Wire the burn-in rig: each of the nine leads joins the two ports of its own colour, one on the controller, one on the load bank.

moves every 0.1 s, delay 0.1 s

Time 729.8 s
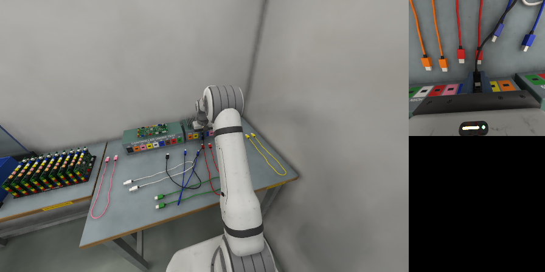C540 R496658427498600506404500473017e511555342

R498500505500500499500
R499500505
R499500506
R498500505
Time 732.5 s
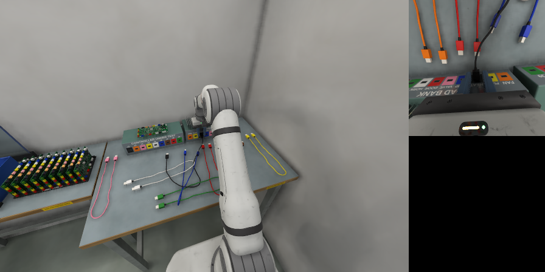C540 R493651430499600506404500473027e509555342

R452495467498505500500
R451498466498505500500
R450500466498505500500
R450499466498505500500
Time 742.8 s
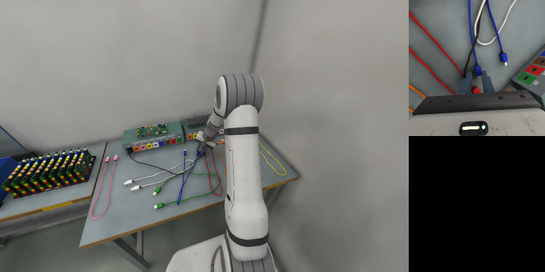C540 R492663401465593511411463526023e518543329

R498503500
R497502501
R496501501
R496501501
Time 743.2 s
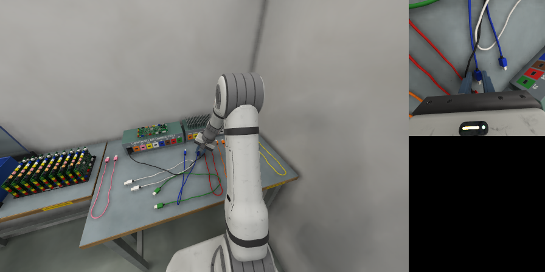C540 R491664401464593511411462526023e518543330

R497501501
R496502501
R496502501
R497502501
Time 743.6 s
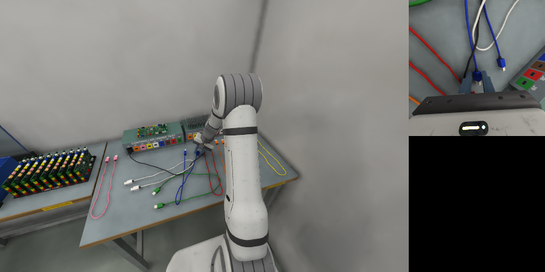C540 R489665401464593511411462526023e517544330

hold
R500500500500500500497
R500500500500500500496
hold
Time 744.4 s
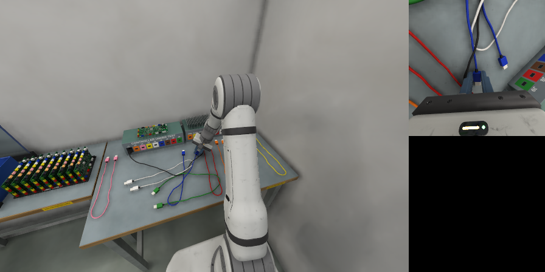C540 R488665401464593511411462526018e517544331

R499501500497500491496
R498502500495500483509
R497503500494500480500
R499503500494500480509
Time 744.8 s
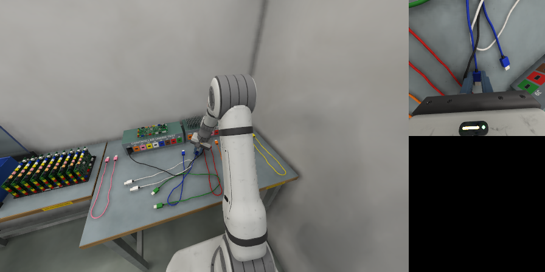C540 R488666401479598506406479527018e512545331

R500502500496500484500
R500503500498500490500
R500502500499500495500
hold
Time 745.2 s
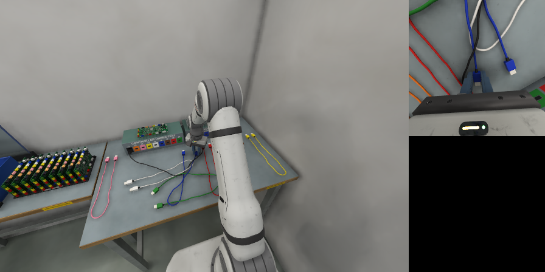C540 R488666401500600501404499528018e506548333

hold
hold
hold
R500485500500500501490
R498469500
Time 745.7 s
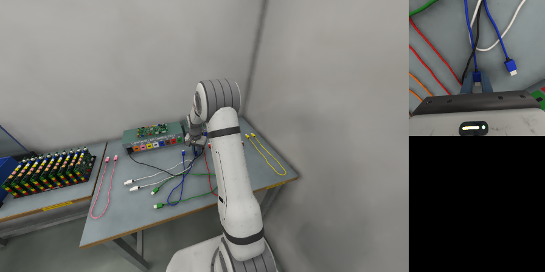C540 R488664401500600500404500528018e507547332

R485461501500495500500
R468466502500489500500
R450480505500484500500
R439493506500480500500
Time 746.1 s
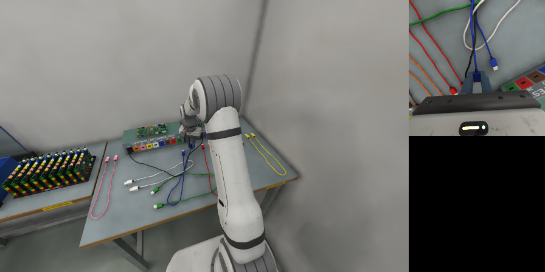C540 R475651403500600501401500514017e503544328

R433500506500478500500
R433501506500477501500
R436501505500478501500
R442505505500481501500
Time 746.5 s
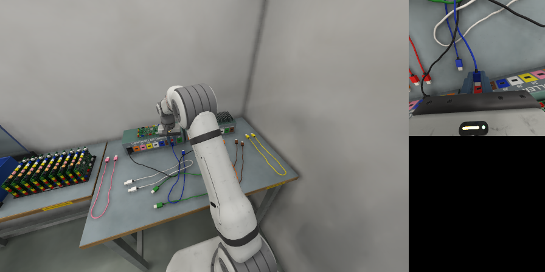C540 R447651405500600500402501481017e489553332

R463515503500488501500
R486521501500495501500
R498515500
R500505500
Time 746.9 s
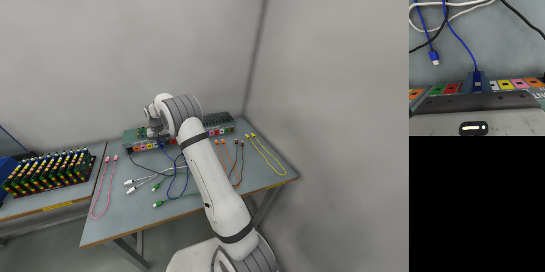C540 R437657406500600500405500470017e483559335

hold
hold
hold
hold
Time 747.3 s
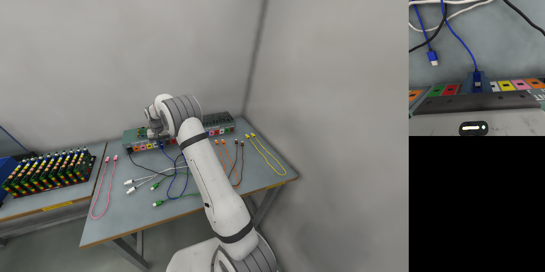C540 R437658406500600500405500470017e483559335

R500500503501500500500
R499501505
R499501506
R498500507
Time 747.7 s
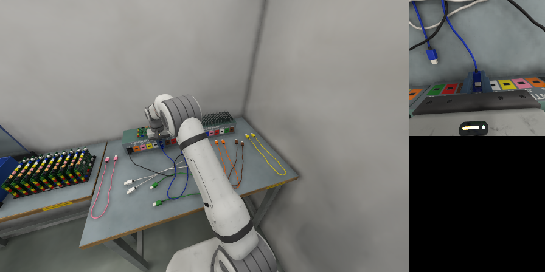C540 R437658408500600501405500470017e482560336

R496499512
R495500516
R496500515
hold
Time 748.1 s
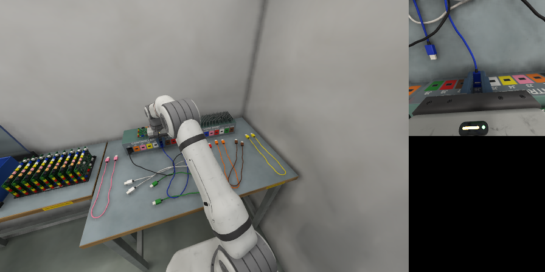C540 R436658412500600499405500470017e481564339

R499500504
R500501500
R501500499
R501500499
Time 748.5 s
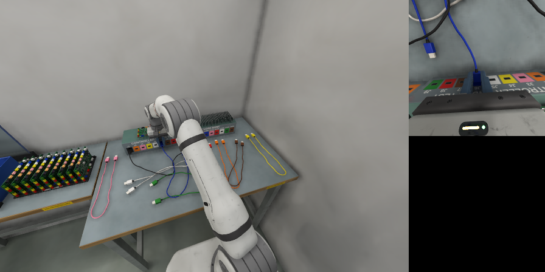C540 R436658411500600501405500470017e481563338

hold
hold
hold
hold
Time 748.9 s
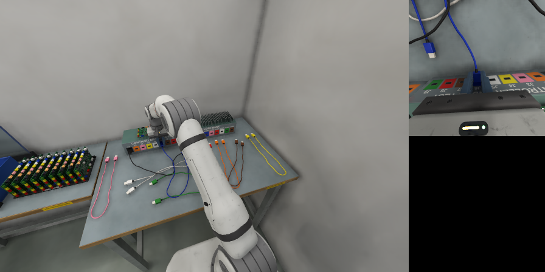C540 R436658411499600501405500470017e482563338

hold
hold
hold
hold
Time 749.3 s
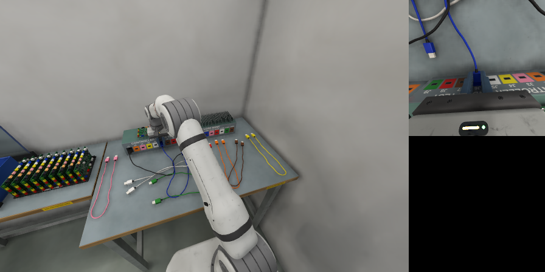C540 R436658411499600501405500470017e482563338

hold
hold
hold
hold
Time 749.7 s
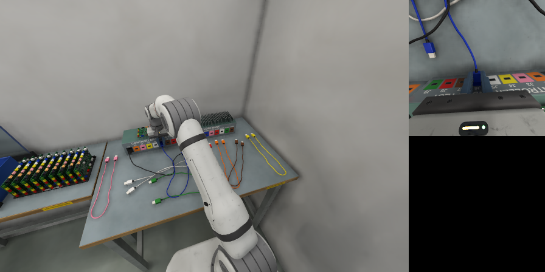C540 R436658411499600501405500470017e482563338

hold
R501500499500500499510
hold
hold
hold
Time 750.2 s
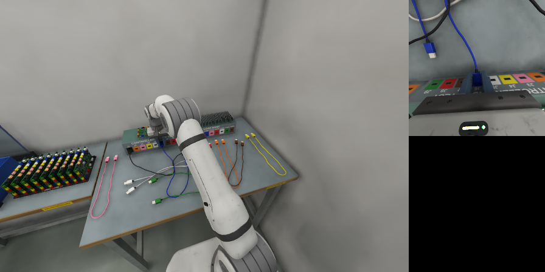C540 R436658411500600501405501470027e482563338

R500494500
R502481499
R512473497500503500500
R534480493500508500500
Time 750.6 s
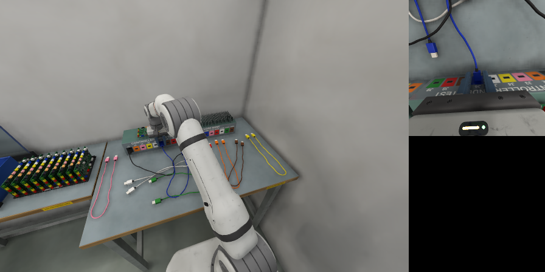C540 R436655410500600501405501470027e482561336

R553491489499513500500
R560497487499514501500
R557499487499513500500
R548500489499511500500
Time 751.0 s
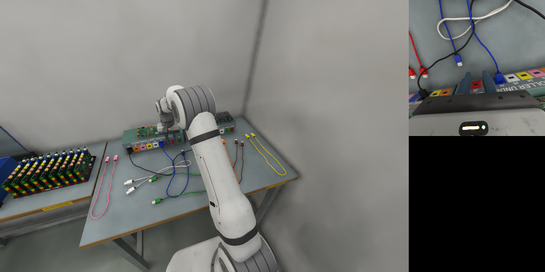C540 R458649406499600501401499488027e496548330

R534500493500508500500
R517500497500504499500
hold
R499500500
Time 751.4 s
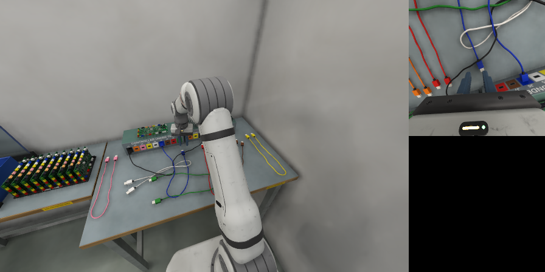C540 R470649403500600500400500498027e501545328

hold
hold
R495507499500489500500
R492515499500479500500
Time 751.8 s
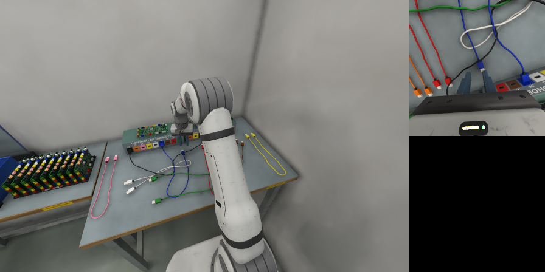C540 R470649403500600500400500498027e501545328

R492524499500481500500
R495530499500487500500
R498530499
R500527499500498501500
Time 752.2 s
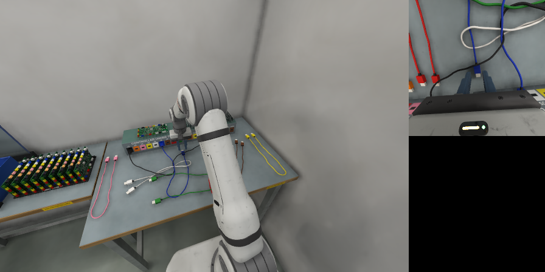C540 R467660403500600500404500471027e497550333

R501516498
R501505497500500500473
hold
hold
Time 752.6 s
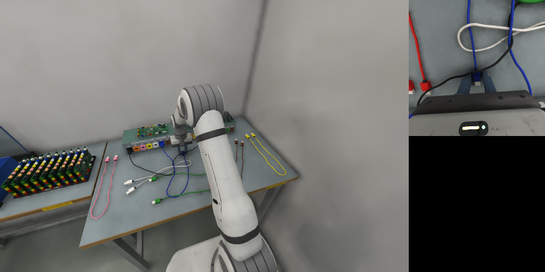C540 R468666402500600500404500471027e497551334

hold
R500500499
hold
hold
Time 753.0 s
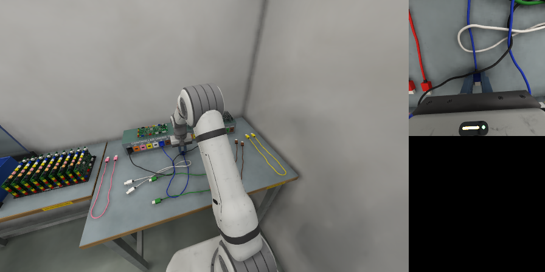C540 R468666402500600500404500471017e497551334

hold
R496493514
R492484527
R491472530
R493460524
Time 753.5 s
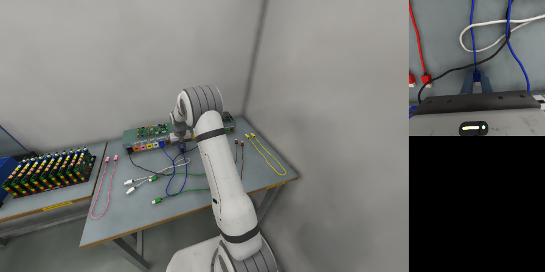C540 R466662409500600500404500471017e496554336

R500450518501501500500
R511451513
R533473510500501500500
R554499510
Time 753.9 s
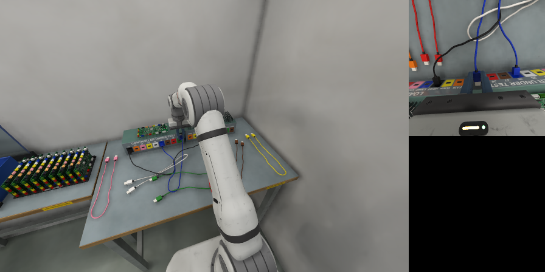C540 R468642416500600501404500472017e501551335

R564515514499501500500
R563517518
R558517522
R550518524500501499500
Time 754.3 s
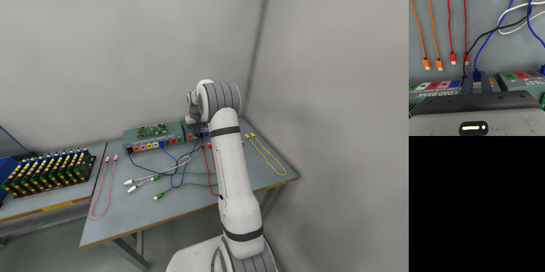C540 R491647421499600500404499473017e509552338

R531522517
R512525507
R502516501
hold
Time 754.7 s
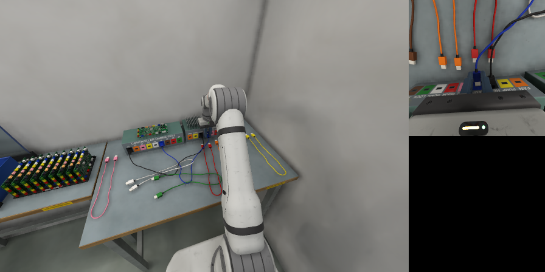C540 R505657428500600499403500474017e515558346

hold
hold
R499500503
R498500506501500500500
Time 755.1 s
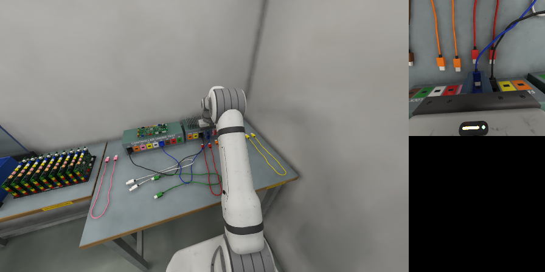C540 R505657429500600499403500474017e515558346

R497500508
R498500508
R497500512
R496499516
